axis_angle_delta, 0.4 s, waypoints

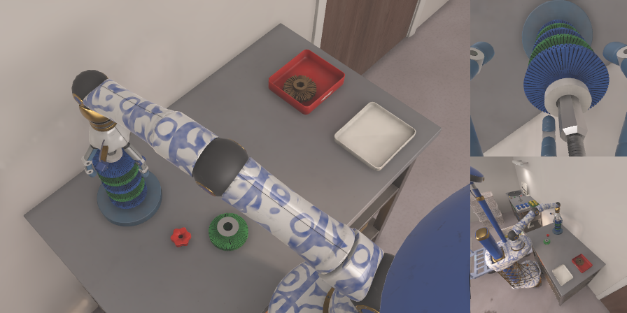R 680 118 210, 0 0 -100, 97 25 0, 122, tips 0 -69 147, 60 34 146, -60 35 147. Base. Camera -2 368 1232, 41 -36 -84, -70 -71 -3

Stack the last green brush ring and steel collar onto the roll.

position: -0.6 -0.3 7.8; gripper: 12.2; thumb: 0.0 0.1 0.0; index: 0.0 0.1 0.0; middle: -0.1 0.1 0.0
base: 0.0 0.0 0.0
